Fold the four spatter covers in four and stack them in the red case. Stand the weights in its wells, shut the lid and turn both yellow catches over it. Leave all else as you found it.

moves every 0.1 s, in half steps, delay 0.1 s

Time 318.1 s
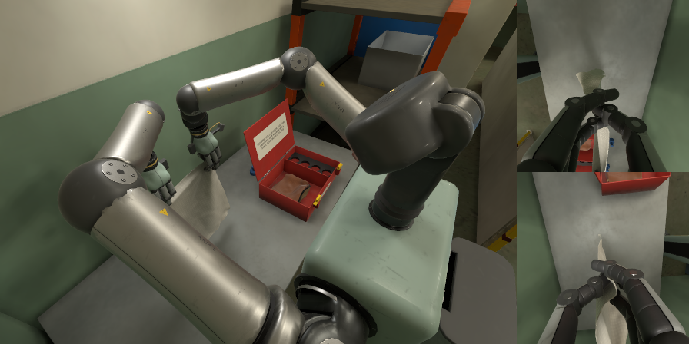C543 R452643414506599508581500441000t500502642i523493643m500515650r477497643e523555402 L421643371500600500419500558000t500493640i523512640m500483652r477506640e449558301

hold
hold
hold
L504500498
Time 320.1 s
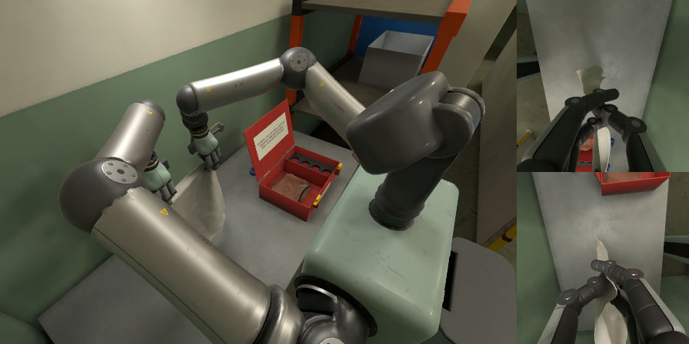C543 R453643414506599508581500442000t500502642i523493643m500515650r477497643e523555402 L421643371500600500419500558000t500493640i523512640m500483652r477506640e449558301

hold
hold
hold
hold
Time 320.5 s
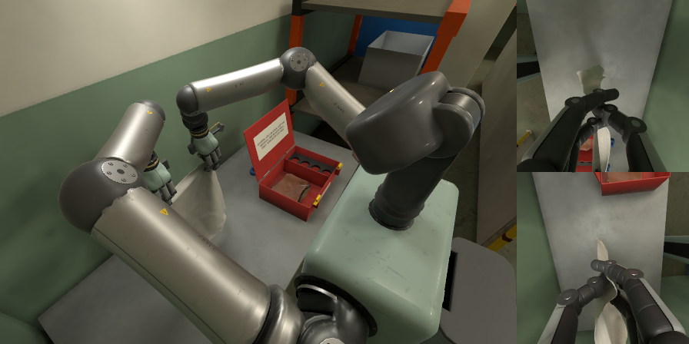C543 R453643414506599508581500442000t500502642i523493643m500515650r477497643e523555402 L421643371500600500419500558000t500493640i523512640m500483652r477506640e449558301

hold
hold
hold
hold
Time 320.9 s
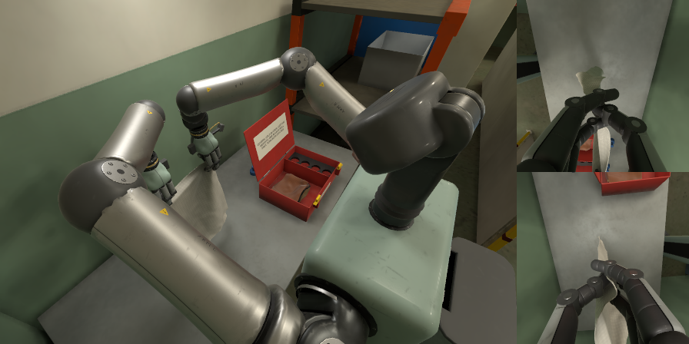C543 R453643414506599508581500442000t500502642i523493643m500515650r477497643e523555402 L421643371500600500419500558000t500493640i523512640m500483652r477506640e449558301

hold
hold
hold
hold
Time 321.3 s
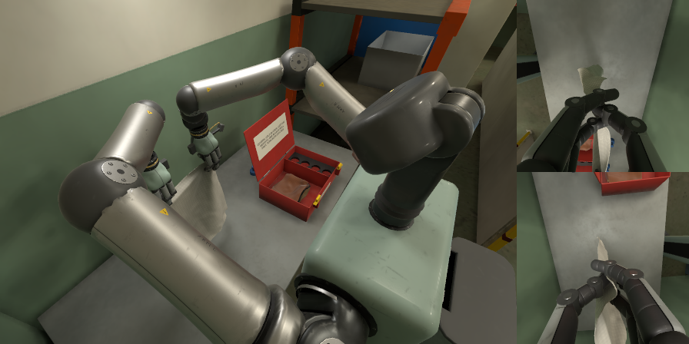C543 R453643414506599508581500442000t500502642i523493643m500515650r477497643e523555402 L421643371500600500419500558000t500493640i523512640m500483652r477506640e449558301

hold
hold
hold
hold
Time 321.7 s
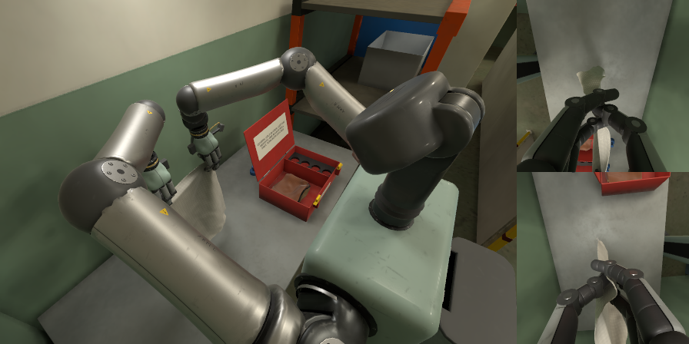C543 R453643414506599508581500442000t500502642i523493643m500515650r477497643e523555402 L421643371500600500419500558000t500493640i523512640m500483652r477506640e449558301

hold
hold
hold
hold
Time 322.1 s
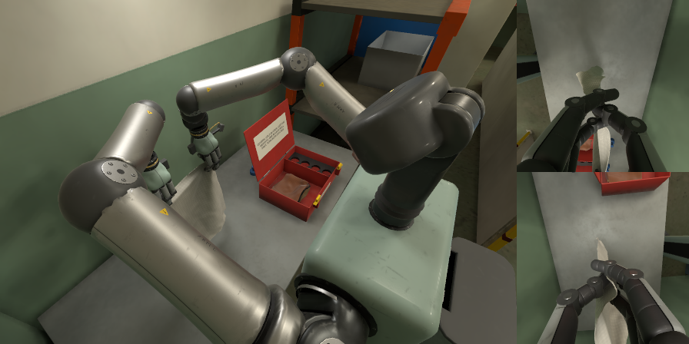C543 R453643414506599508581500442000t500502642i523493643m500515650r477497643e523555402 L421643371500600500419500558000t500493640i523512640m500483652r477506640e449558301

hold
hold
hold
hold
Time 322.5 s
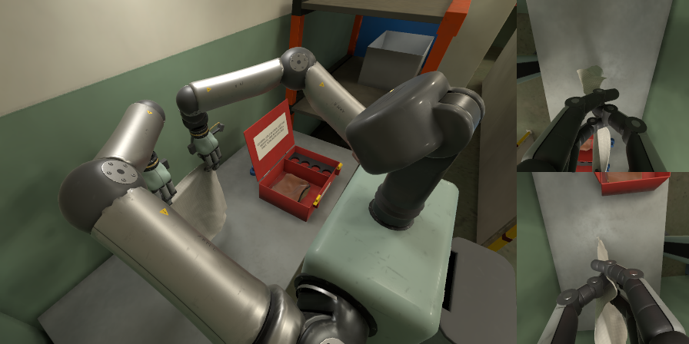C543 R453643414506599508581500442000t500502642i523493643m500515650r477497643e523555402 L421643371500600500419500558000t500493640i523512640m500483652r477506640e449558301

hold
hold
hold
hold
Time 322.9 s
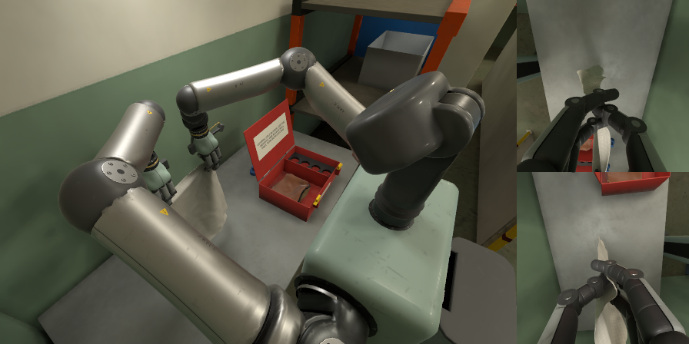C543 R453643414506599508581500442000t500502642i523493643m500515650r477497643e523555402 L421643371500600500419500558000t500493640i523512640m500483652r477506640e449558301

hold
hold
hold
hold
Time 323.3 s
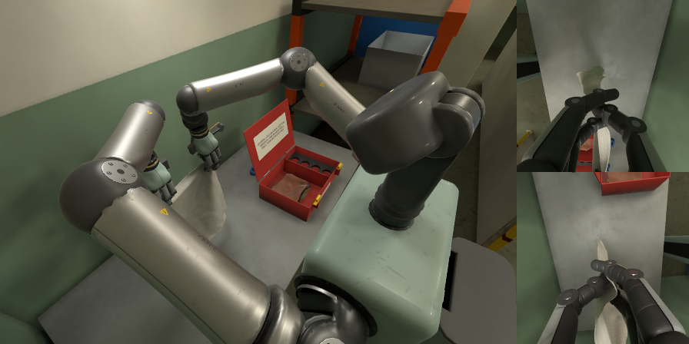C543 R453643414506599508581500442000t500502642i523493643m500515650r477497643e523555402 L421643371500600500419500558000t500493640i523512640m500483652r477506640e449558301

hold
hold
hold
hold
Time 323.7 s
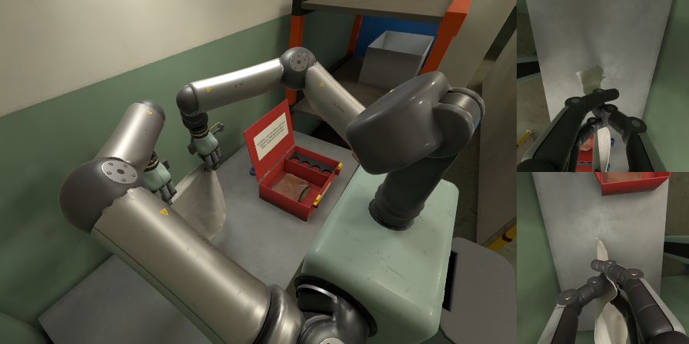C543 R453643414506599508581500442000t500502642i523493643m500515650r477497643e523555402 L421643371500600500419500558000t500493640i523512640m500483652r477506640e449558301

hold
hold
R497504503502500504500 L498504501
R491510508501500506500 L493510505503500501500
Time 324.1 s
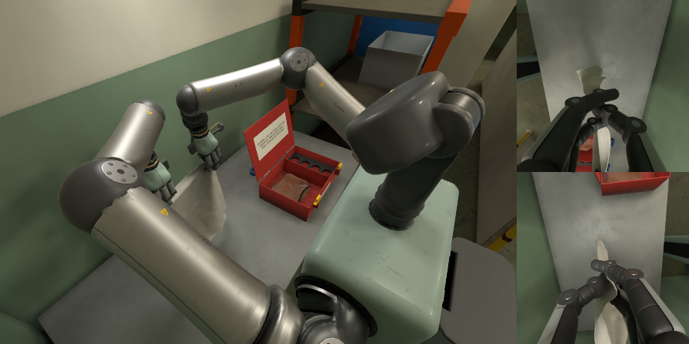C543 R452643414505599509581501442000t500502642i523493643m500515650r477497643e523555403 L421643371500600500419500558000t500493640i523512640m500483652r477506640e449559301

R484516513501500506500 L487518510504500505500
R478522516501500508500 L481522512507500506500
R477526516502500510500 L479526513507500506500
R479528518500500511500 L479528513507500506500
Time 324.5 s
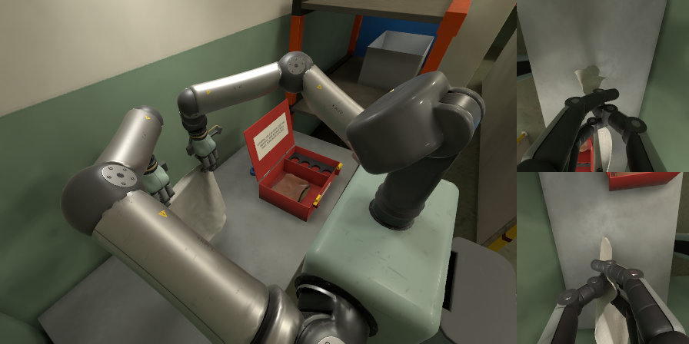C543 R447648418500600509581506442000t500502642i523493643m500515650r477497644e522559405 L417648374496600504419495558000t500493640i523512640m500483652r477506640e447562301

R486532513503498512500 L486530508508500508500
R492536508505498513500e504530529 L494536502508500509500
R503538497507500512500e510528533 L505538496509502511500
R514540492507500512500 L513542490509500511500
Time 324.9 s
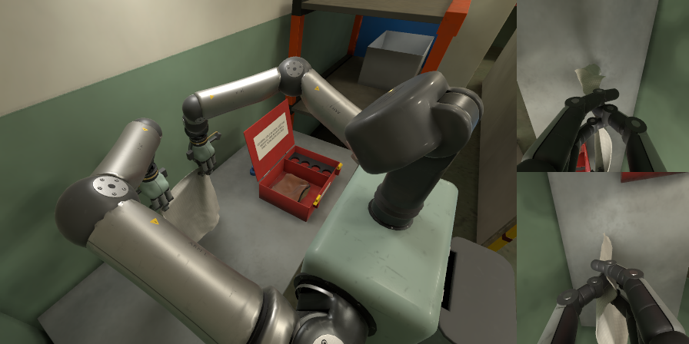C543 R444657420492599513581514442000t500503642i523493643m500515650r477497644e524564411 L414656375490599510420486558000t500493640i523512640m500483652r477506640e443566298

R520538485507500510500 L522538484507500510500
R524534481506500508500 L527534482506500508500e488510481
R529532481505500507500 L528532479505500507500e490508481
R533532480503500507500 L530532479505500507500
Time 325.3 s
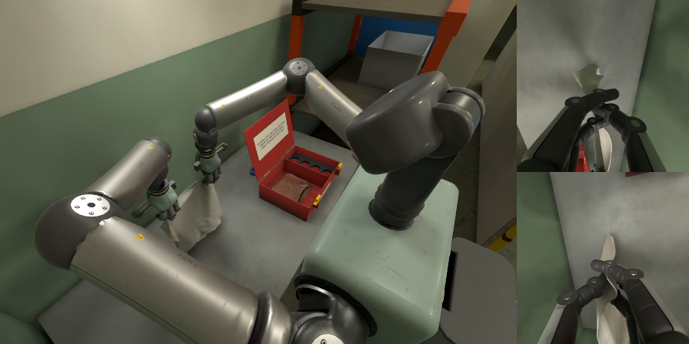C543 R448664417486598517579521443000t500503642i523493643m500515650r477497644e527565416 L418664372484598514421479557000t500494641i523512640m500483652r477506640e440567293

R532532478503500507500 L530534479505500507500
R532534478505500507500 L532534478504500505500
R530532479505500507500 L530532479504500505500
R530532479505500507500 L529532477505500507500
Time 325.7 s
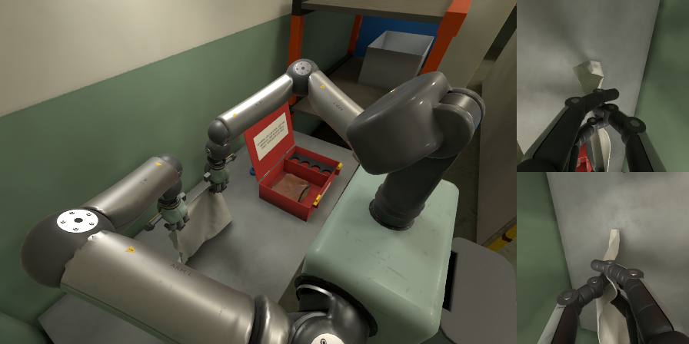C543 R455673412480596520578528444000t500503642i523493643m500515650r477497644e531568421 L425673367479596517422473556000t500493641i523512640m500483652r477506640e437570288

R531532480504500505500 L529532477505500507500
R531534480502500506500 L530534479504500505500
R530534479502500506500 L530534479503500503500
R530532479502500506500 L532532478503500503500
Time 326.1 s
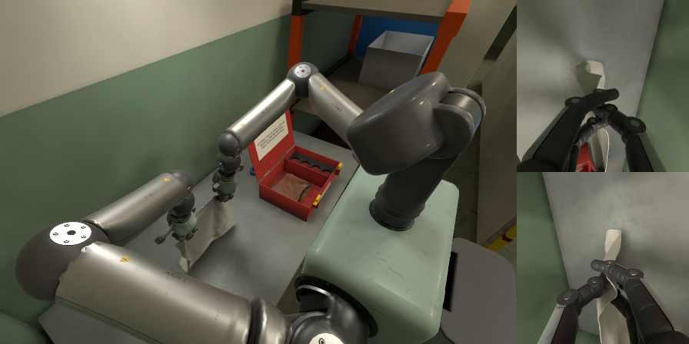C543 R461680408477594523577532445000t500503642i523493643m500515650r477497644e531571423 L431680363475595520423468555000t500494641i523512640m500483652r477506640e435574286

R530532479 L532532478502500504500e496516506
R533532480503500503500e497536512 L530534479502500504500e497514508
R531532480503500503500e497538512 L530532479503500503500e496516506
R530534479502500504500 L530534479503500503500
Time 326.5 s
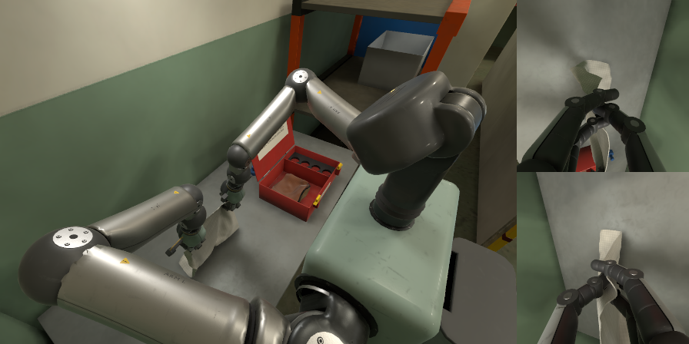C543 R467688403474593525576535445000t500503642i523493643m500515650r477497644e531577425 L438688358473594522424465555000t500494641i523512640m500483652r477506640e434577286

R530532479502500506500 L530532479502500504500
R528530479 L528530479502500504500
R519518488 L518518486
hold
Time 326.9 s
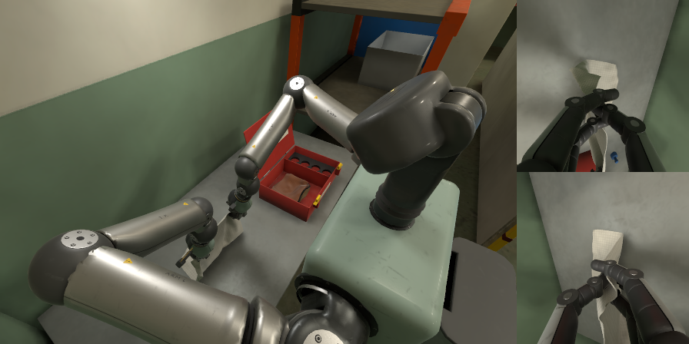C543 R472694400472592526575538446000t500503642i523493643m500515650r477497644e530581426 L443694355471593523425463554000t500493640i523512640m500482652r477506640e434581288

hold
R502498499 L502498499
hold
hold
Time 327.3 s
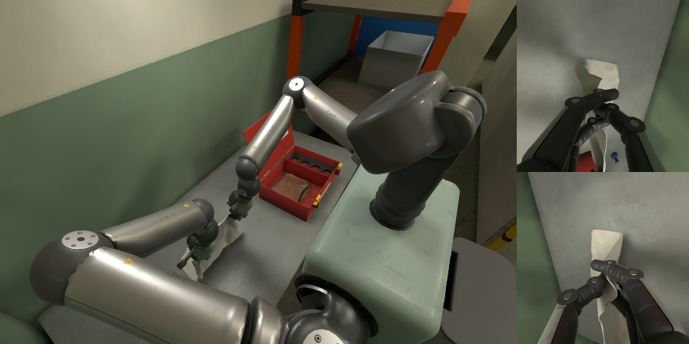C543 R473694400472593526575538446000t500503642i523493643m500515650r477497644e530581426 L443694355471593523425463554000t500494641i523512640m500483652r477506640e434581288

R502498499503500501500 L502498499
hold
R502498499500500500500
L502498499501500502500
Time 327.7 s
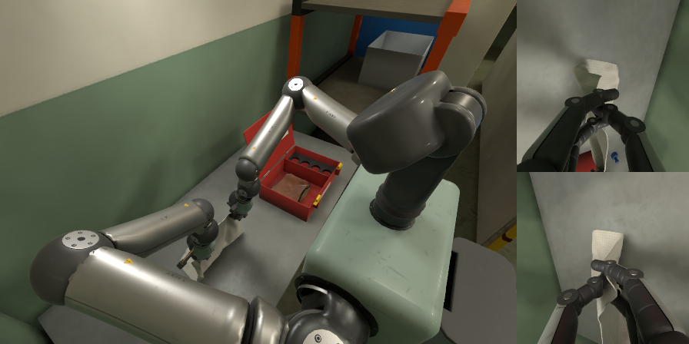C543 R472694400472592526575538446000t500503642i523493643m500515650r477497644e529581425 L443694355471593523425463554000t500493640i523512640m500482652r477506640e434581288

hold
hold
R515512489501500502500 L513514490501500502500
R527526482502500504500 L524530481502498504500
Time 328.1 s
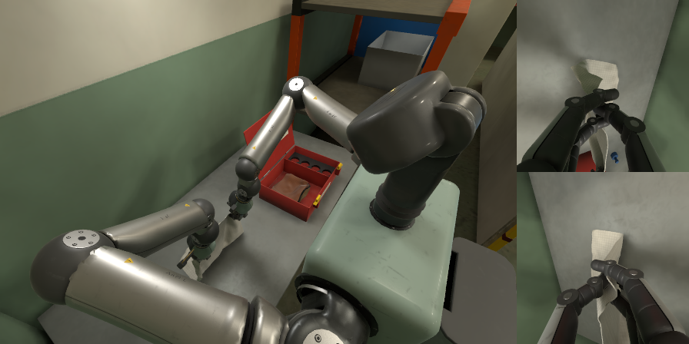C543 R473695399472592526575538446000t500503642i523493643m500515650r477497644e529582425 L443695354470592524425462554000t500494641i523512640m500483652r477506640e434582288

R532534478503500503500 L530536479503498503500e494540507
R530532479503500503500 L530532479503500503500e491552499
R530534479502500504500 L531532476502500504500e494546501
R530532479502500504500e492540501 L530532479502500504500e500536511
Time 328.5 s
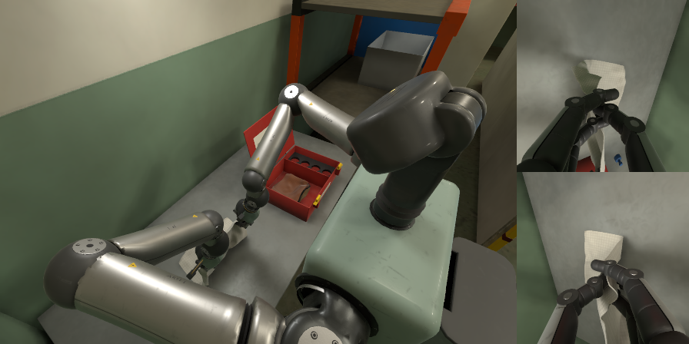C543 R479703395470591528574541447000t500503642i523493643m500515650r477497644e526588424 L449703350468591525426459553000t500493641i523512640m500482652r477506640e432591289

R532534478e495554504 L531534480503500503500
R530532479501500502500e496548502 L531534480e496544502
R531532480e491538495 L531534480e497554493
R530534479e490534491 L530534479e497548499
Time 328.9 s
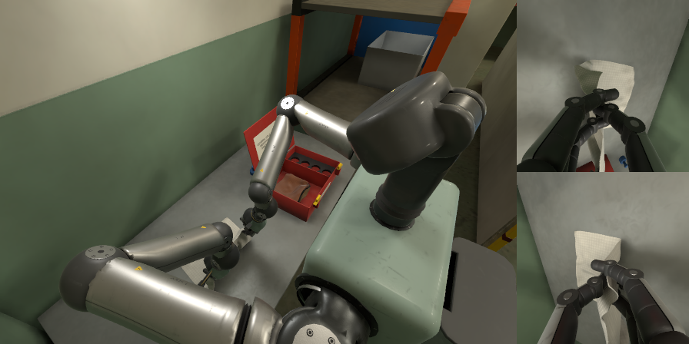C543 R486711390469590529574542447000t500503642i523493643m500515650r477497644e524598424 L456711346467591526426458553000t500494641i523512640m500483652r477506640e432600290

R527534477e497546499 L527532477e502536506
R528532479501500502500e504554505 L530532479e503536507
R531534480e502552499 L531534480501500502500e504550500
R531532480 L531534480e502558490
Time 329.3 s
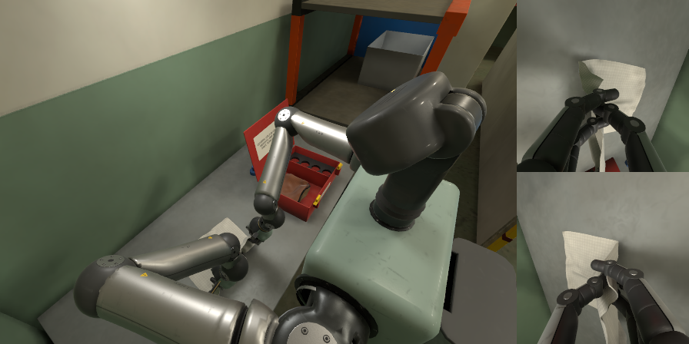C543 R492718386468590529573543447000t500503642i523493643m500515650r477497644e524608423 L462719341466590527427457553000t500493641i523512640m500482652r477506640e433610291

R528532479 L528532479e505550491
R528532479 L528532479e506540499
R529534477 L530534479
R530534479501500502500 L531534480e508544494
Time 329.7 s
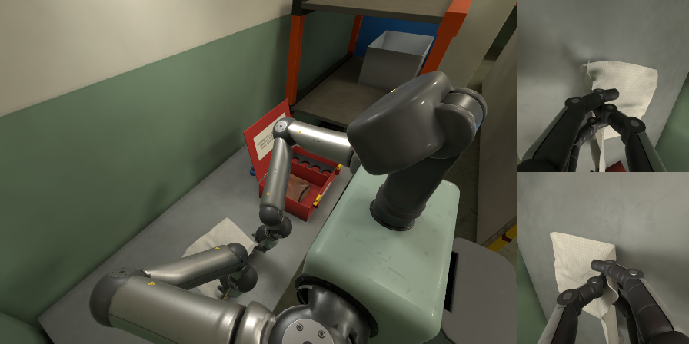C543 R498726381468590529573543447000t500503642i523493643m500515650r477497644e522616420 L468726337466590527427457553000t500494641i523512640m500482652r477506640e434620291

R531532480 L531532480e509552481
R530532479 L530532479501500502500e512550486
R530532479 L530532479
R530532479 L532532478500500500500
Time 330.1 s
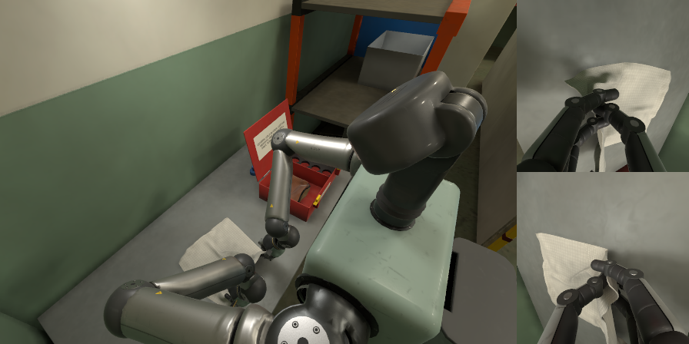C543 R504734377467590530573544448000t500503642i523493643m500515650r477497644e521624416 L474734332465590527427456553000t500494641i523512640m500483652r477506640e437630289

R530532479499500498500e513544495 L530530479499500498500
R532532478e524552501 L530530479499500498500
R529528481e521546498 L531528480
R527526482e509532492 L529526481e508530492
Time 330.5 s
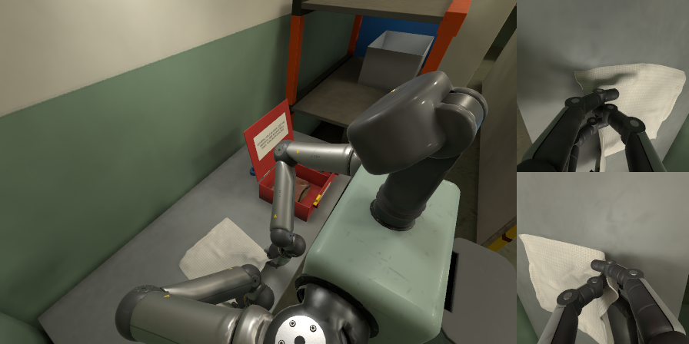C543 R510741373468590529574543448000t500503642i523493643m500515650r477497644e524635414 L480741328466590526427457553000t500493640i523512640m500482652r477506640e440636289

R522520484498500501500 L524520485499500498500e506526482
R516512487 L515514489e505516485
R509506492 L508506494e501506493
hold
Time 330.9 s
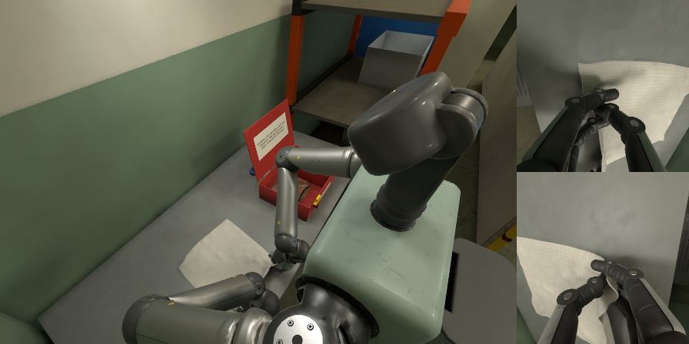C543 R514744370468590529574543447000t500503642i523493643m500515650r477497644e525638413 L483744325467591526426458553000t500494641i523512640m500483652r477506640e441640287

hold
hold
hold
Lt500486488m500530487
Rt500504497i500504501m500486494r500502500 Lt500490491i500496501m500528488r500497501
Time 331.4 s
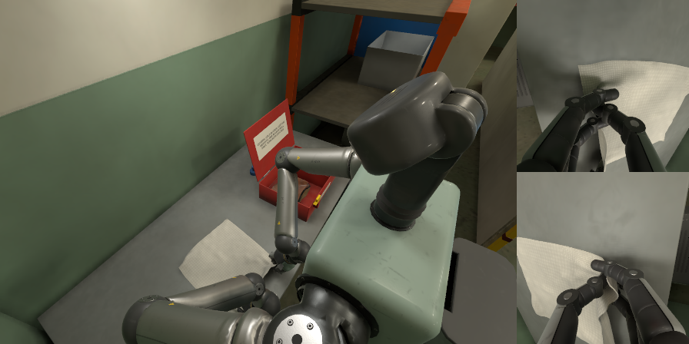C543 R514744370468590529574543447000t500503642i523493643m500515650r477497644e525639412 L484744325467591526426458553000t500493640i523512640m500482652r477506640e441641286

R504498498499500498500t500490501i500516503m500496496r500513502 Lt500507500i500483505m500513493r500485505
Rt500477503i500522503m500506497r500519503 Lt500526504i500471506m500497495r500475506
R504496498t500476503i500526503m500510497r500524503 L504496498t500528505i500468505m500489496r500472505
Rt500473503i500517502m500512499 Lt500532504m500489496r500481503
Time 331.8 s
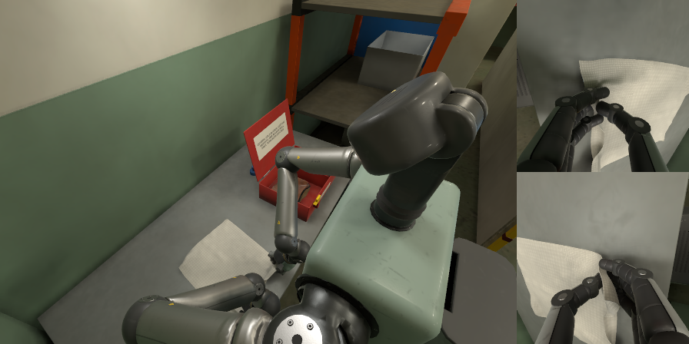C543 R514744370469591528574542447013t500488644i523511646m500518647r477513646e525638413 L484744325467591526426458553010t500510644i523490645m500482648r477487646e441641286

R504496498t500484501i500514501m500507500r500512501 L504496498499500498500t500520501i500483501m500490497r500488501
R504496498499500498500t500491500r500506500 L504496498t500509499i500488501m500495497
R503496497 L504496498t500502499i500490501r500496500
R503496497 L504496498t500499500i500492501m500501499r500497500
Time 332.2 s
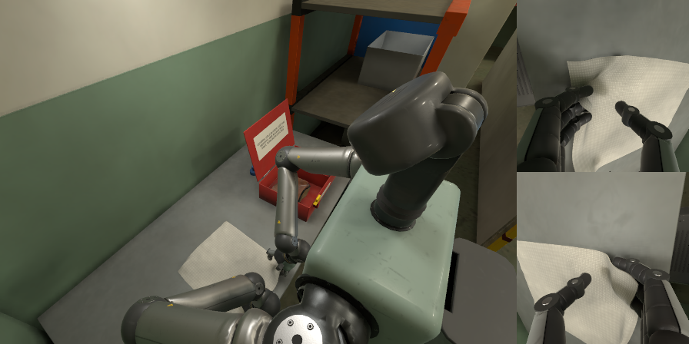C543 R514744370470591528574541447034t500473645i523524647m500525647r477525647e525638413 L484744325468591526426459553041t500528645i523475646m500469645r477476646e441641286

L504496498i500493501r500497500
R504496498499502498500 Li500495501m500505500
Lm500506500
Li500497501m500507500
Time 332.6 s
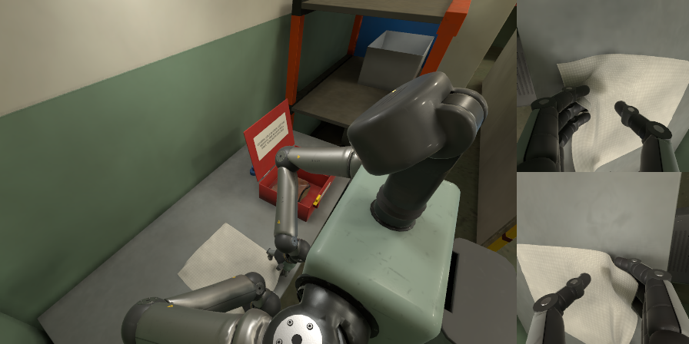C543 R515743370471592528574540446035t500473645i523525647m500525647r477525647e525638413 L484743325468591526426459553039t500527645i523472646m500470646r477474646e441641285

Li500498501m500507500r500499501
Li500500501m500506500
Li500501500r500501500
Li500502500
